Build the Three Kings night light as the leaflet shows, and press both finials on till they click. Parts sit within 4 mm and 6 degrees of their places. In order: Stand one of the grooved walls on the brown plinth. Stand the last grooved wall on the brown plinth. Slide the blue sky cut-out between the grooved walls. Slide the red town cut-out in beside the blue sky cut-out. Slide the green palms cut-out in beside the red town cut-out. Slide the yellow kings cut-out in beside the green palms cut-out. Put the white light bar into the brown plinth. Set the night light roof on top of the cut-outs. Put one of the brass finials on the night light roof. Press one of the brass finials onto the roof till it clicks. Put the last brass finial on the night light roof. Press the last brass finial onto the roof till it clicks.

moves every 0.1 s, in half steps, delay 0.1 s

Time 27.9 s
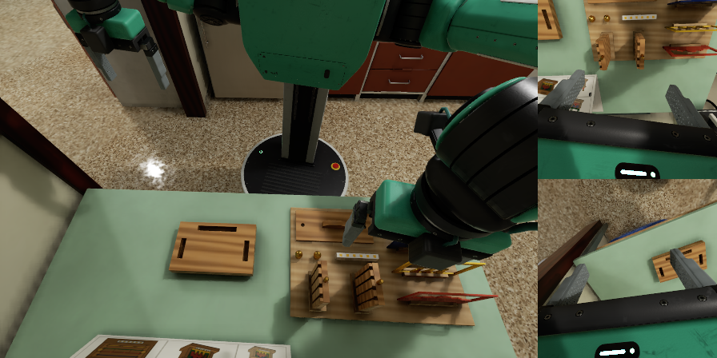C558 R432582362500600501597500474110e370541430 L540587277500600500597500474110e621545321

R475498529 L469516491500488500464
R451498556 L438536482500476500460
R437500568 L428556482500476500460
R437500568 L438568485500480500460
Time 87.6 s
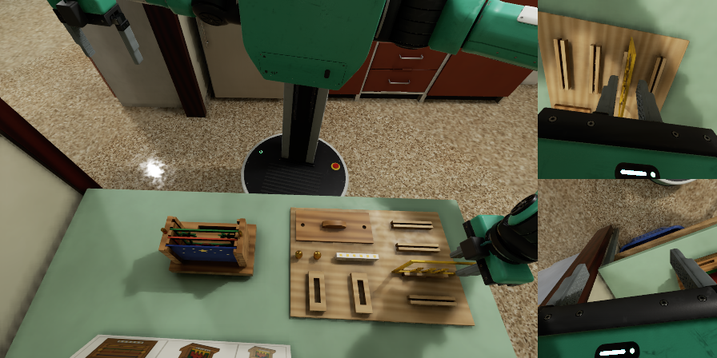C558 R413582383500600501597500474110e366562454 L595637283500600500495500400025e663568346

hold
hold
L502498501
hold
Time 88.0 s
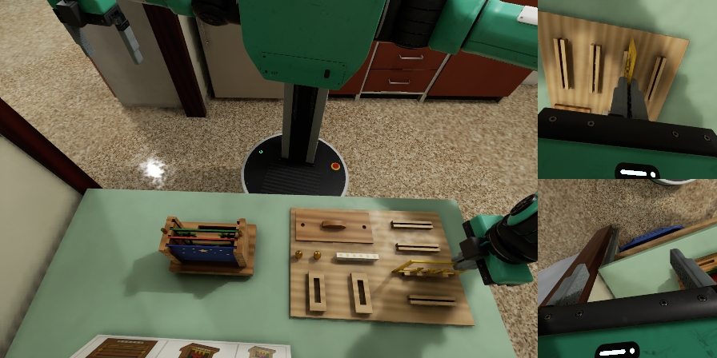C558 R413582383500600501597500474110e366562454 L595637283500600500495500400002e663568346

hold
hold
L500478503
L500456503
L500426500
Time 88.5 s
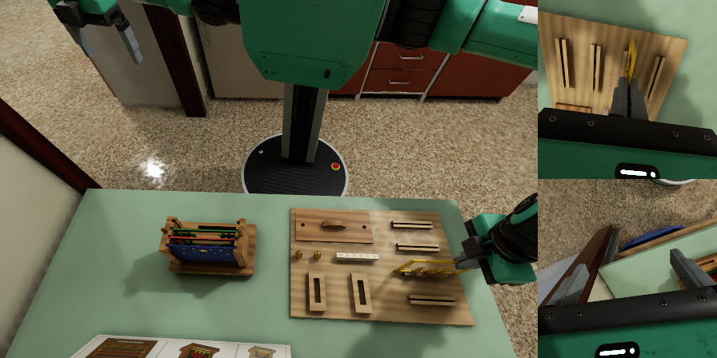C558 R413582383500600501597500474110e366562454 L595634283500600500495500400002e663568346

L497406500
L482396504e491470493
L461404508502500501500e481464482
L430422511500500503500e466466466
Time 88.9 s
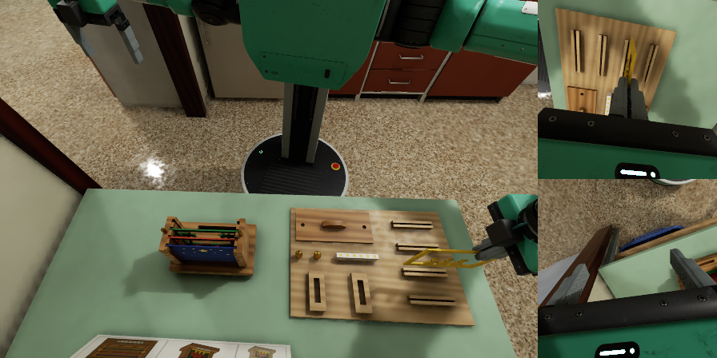C558 R413582383500600501597500474110e366562454 L593615283500600499495499400002e663563347

L408446517e455466457
L394468519500500503500
L390476521
L390482521500500503500
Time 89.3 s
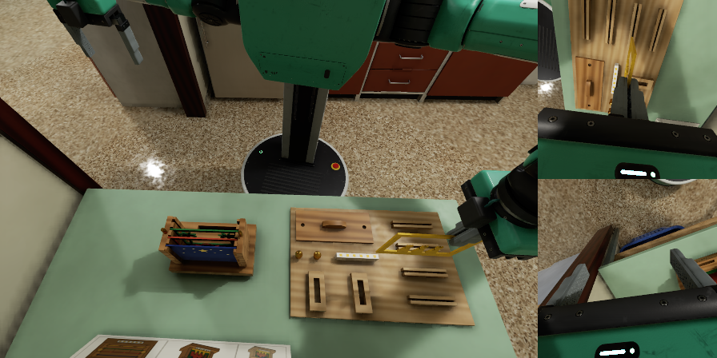C558 R413582383500600501597500474110e366562454 L573605287498600500495500400002e654556339

L390484521e428470449
L388486520500500503500
L390484521
L390486521500500503500
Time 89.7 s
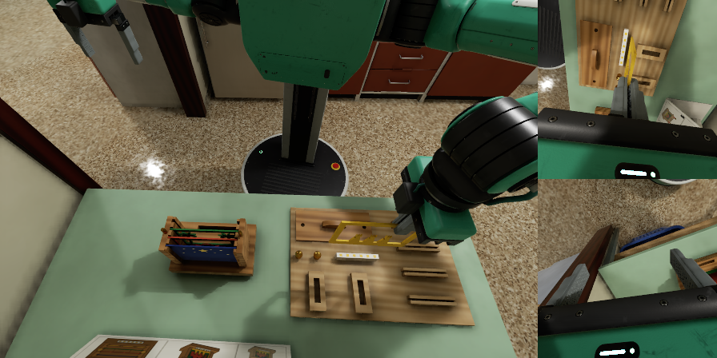C558 R413582383500600501597500474110e366562454 L550602291497600500495500400002e639551328

L388484520499500504500e414478461
L390484521e410476466
L391484519499500504500e408480469
L391486519e405484472
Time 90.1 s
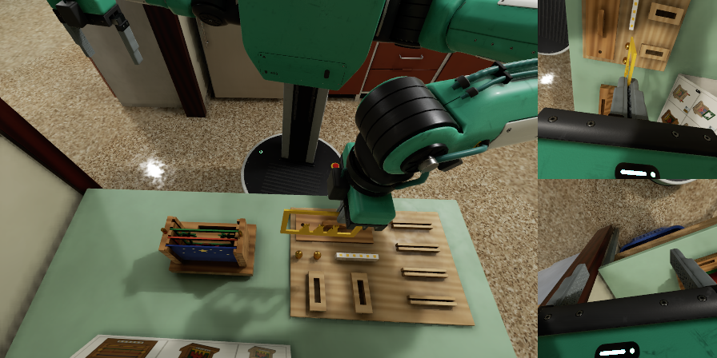C558 R413582383500600501597500474110e366562454 L529600295496600500495500400002e621546320

L391486519500500503500e402486477
L390484521500500503500e398488481
L390484521499500504500e399490487
L393484520499500504500e399490493
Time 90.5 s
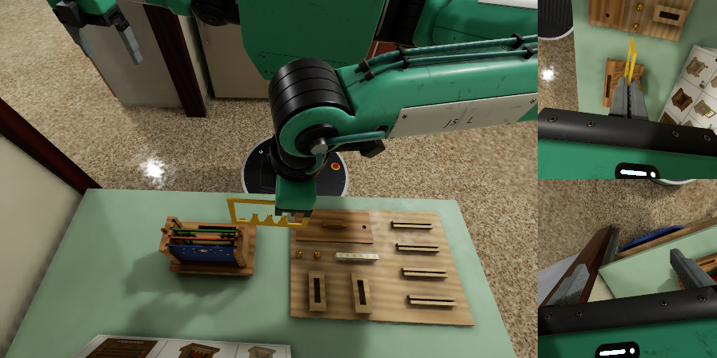C558 R413582383500600501597500474110e366562454 L505597299495600501495500400002e600543315

L394486519e401496497
L402492518499500504500e406500500
L415500515e419504503
L435510512
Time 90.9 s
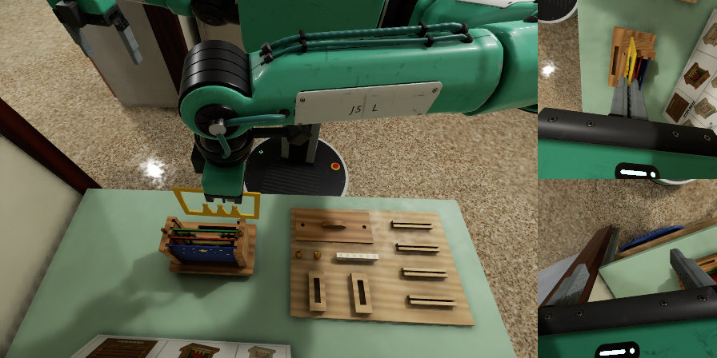C558 R413582383500600501597500474110e366562454 L480595303492600501495500400002e579541315

L451518510
L475516506
hold
L503498502
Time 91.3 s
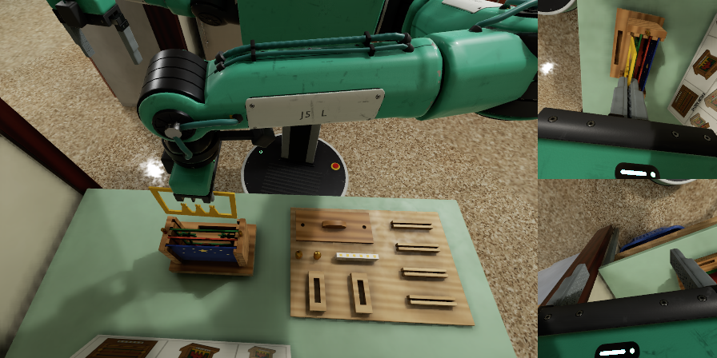C558 R413582383500600501597500474110e366562454 L471598305492600500495500400002e569543315

hold
hold
L502498501
L503498500
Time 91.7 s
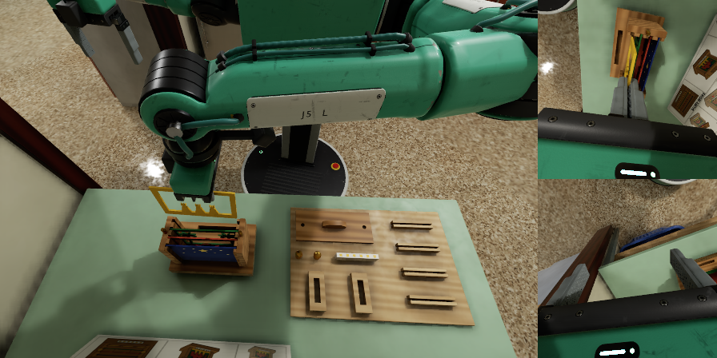C558 R413582383500600501597500474110e366562454 L471598305492600500495500400002e569543315

hold
hold
hold
L503506502
L503516502
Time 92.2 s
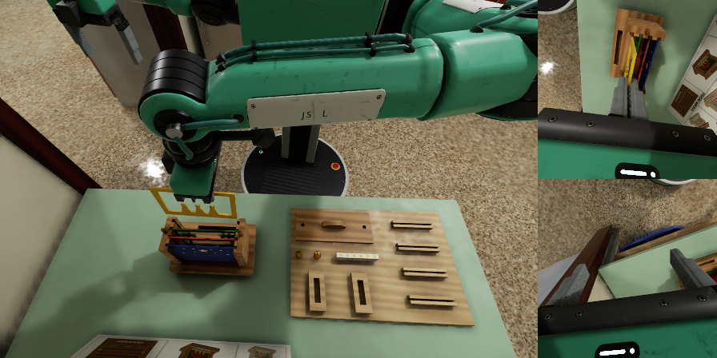C558 R413582383501600501597500474110e366562454 L471598305492600500495500400002e569543315

L503522500500498503500
L503522500
L503518500
L503516502
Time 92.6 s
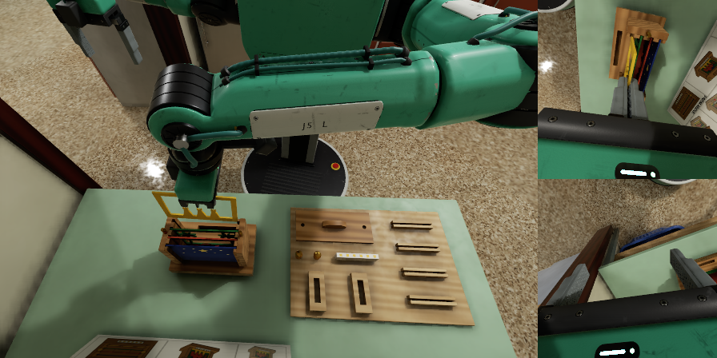C558 R413582383501600501597500474110e366562454 L471602305491600501496500400002e570546314

L504512501
L506510502e497500500
L504506501500500497500
L500504503499500494500
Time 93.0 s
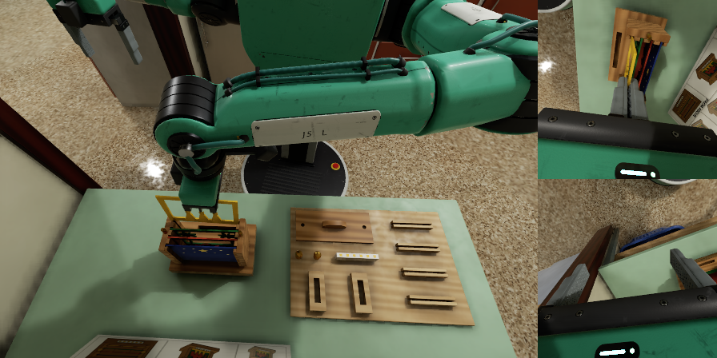C558 R413582383501600501597500474110e366562454 L471605305491600500496500400002e570547314

L498506503499500492500
L496510502499500492500
L494518501499500492500
L494530501499500494500
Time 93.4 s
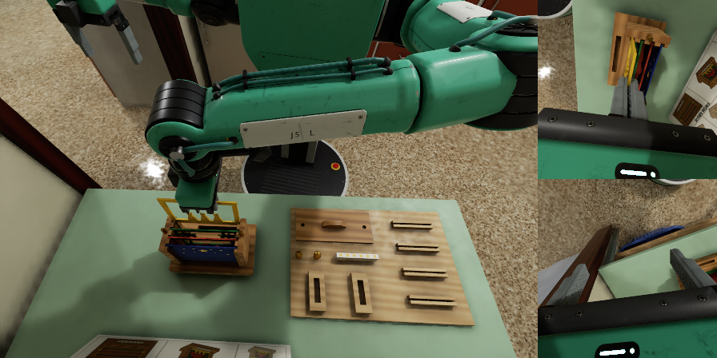C558 R413582383500600501597500474110e366562454 L471607305495600500496500400002e566546315

L498546503
L500560503
L503564502500500500500e489530494
L503564502
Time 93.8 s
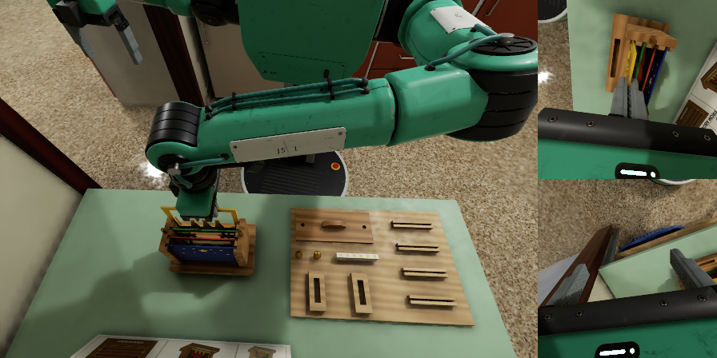C558 R413582383501600501597500474110e366562454 L469615305499600500496500400002e563551314

L502552501500500500500
L502544501
L502530501
L503522502
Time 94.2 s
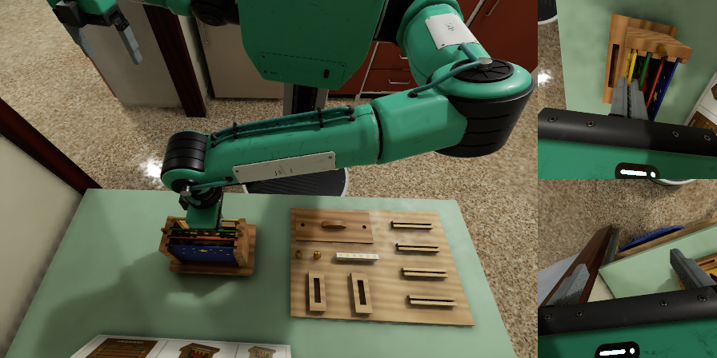C558 R413582383501600501597500474110e366562454 L469628305499600500496500400002e562557313

L503510502
hold
hold
L502498501500500500510
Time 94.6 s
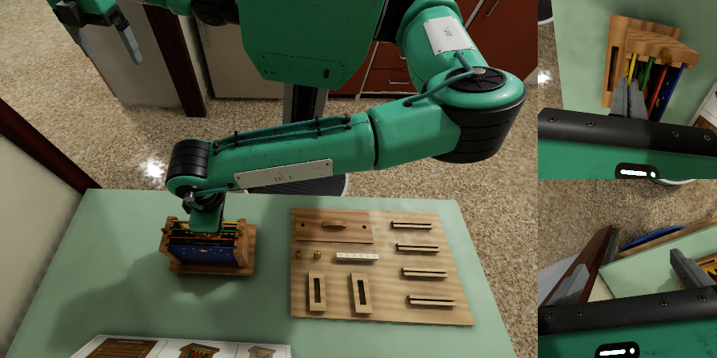C558 R413582383501600501597500474110e366562454 L469632305499600500496500400002e562559313

L502498501500500500508
hold
hold
L503494502
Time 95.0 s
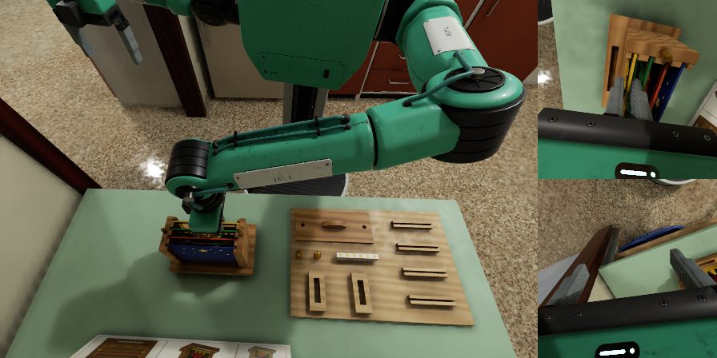C558 R413582383501600501597500474110e366562454 L469632305499600500496500400010e561559313

L503468502500496500500
L504440501499492502503e506468505
L524430498499486504500e532460502
L546440496498476509516e561464497
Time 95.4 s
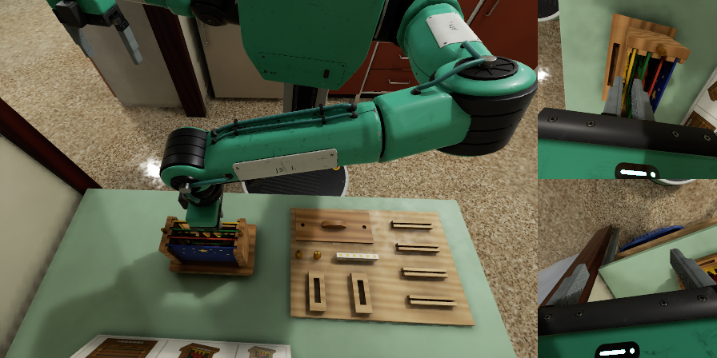C558 R413582383501600501597500474110e366562454 L470626305499600500498500400013e562556313

L570470491496460515500e589476493
L583500488494446518513e601486495
L591520490495444516500e608496498
L594522490495448516513e607500502
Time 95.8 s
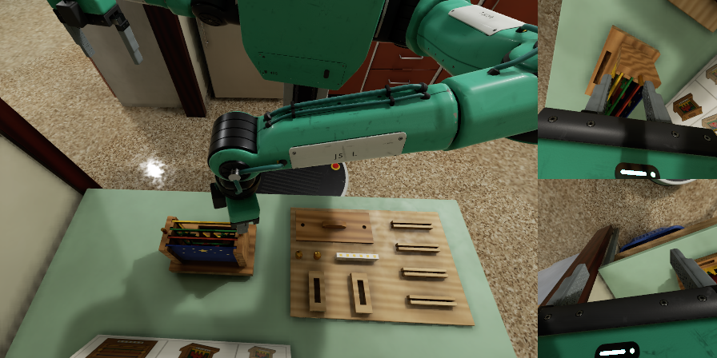C558 R413582383500600501597500474110e366562454 L484620302489599494530498405042e580549312

L597526489493450515500e606506507
L600528489493450515513e601506513
L601528487492450514500e599504519
L602528486489450511513
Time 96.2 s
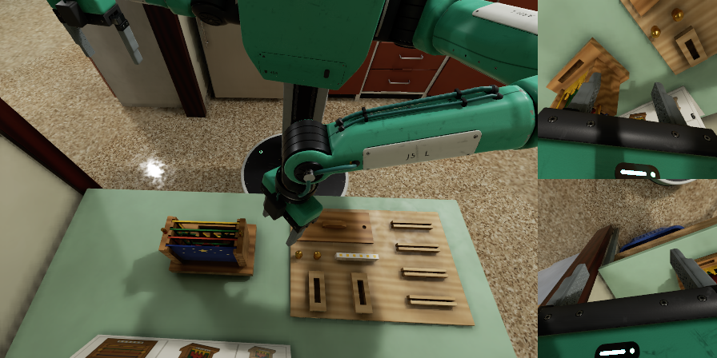C558 R413582383501600501597500474110e366562454 L505626299481597484563499422068e603549313

L601528485487448507500
L601528485485448506514
L601528485484446508500
L598528488483444509514e564522525
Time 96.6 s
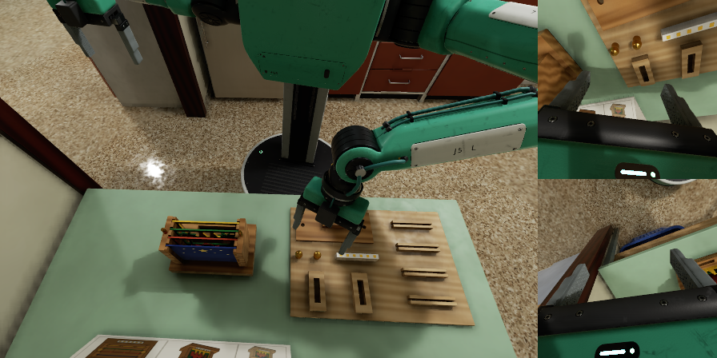C558 R413582383501600501597500474110e366562454 L526632295484593467587498451096e621552318

L587528489481442508500e545522517
L571526490482444506500e528522509
L556530493489464504500e519522508
L546534496496484502500
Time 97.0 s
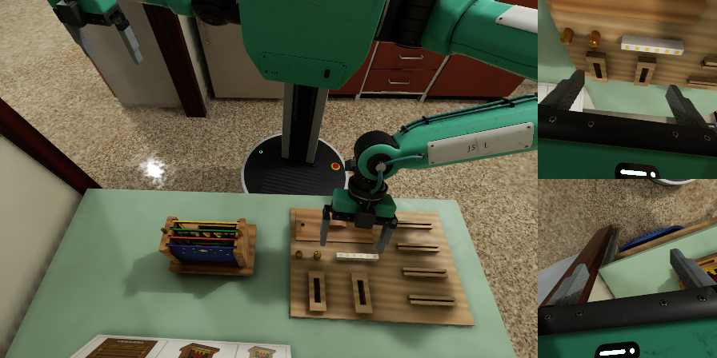C558 R413582383500600501597500474110e366562454 L541637293494588453599500485110e632556322

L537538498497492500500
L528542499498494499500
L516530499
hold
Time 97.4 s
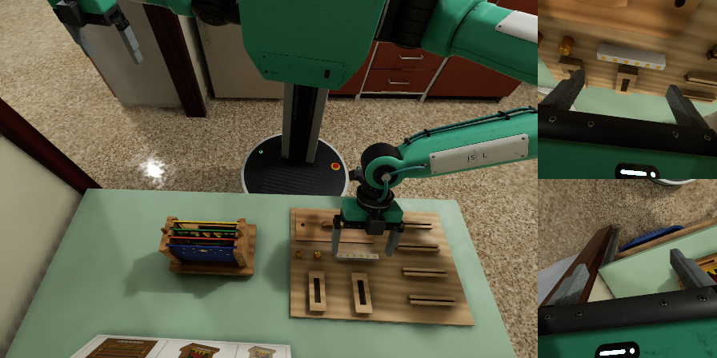C558 R413582383500600501597500474110e366562454 L549646292498587450600500495110e636562324

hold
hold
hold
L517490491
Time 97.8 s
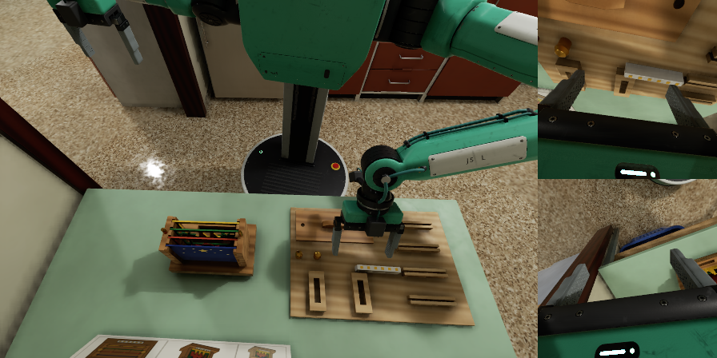C558 R413582383500600501597500474110e366562454 L550647292498587450600500495110e636563324

L534486479
L541494474499502502500
L536504477e528500519
L523506487
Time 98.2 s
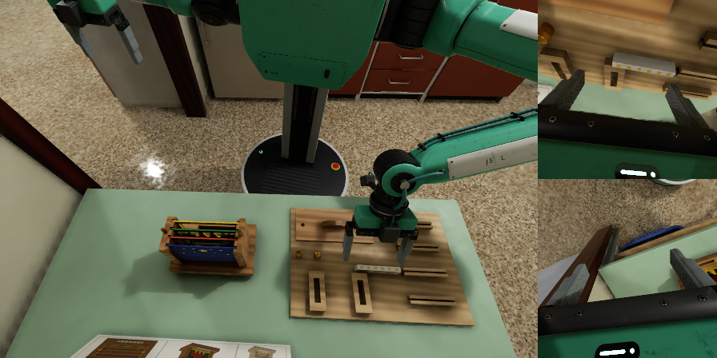C558 R413582383500600501597500474110e366562454 L556646287497587450600500494110e642562327

hold
hold
hold
L509510495
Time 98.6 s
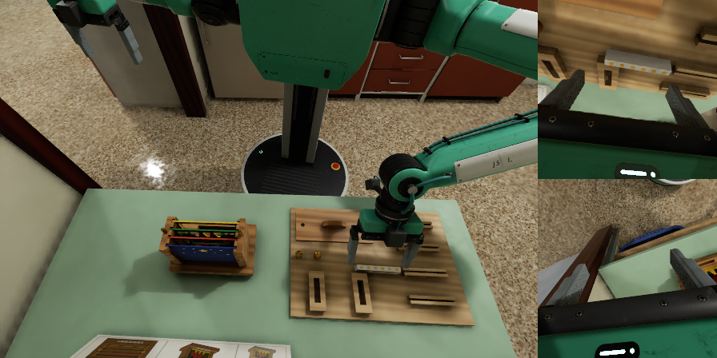C558 R413582383500600501597500474110e366562454 L557646286497586450600500494110e644562329

L517522488
L519530489501502498500
L513532493
L507528498500500500500
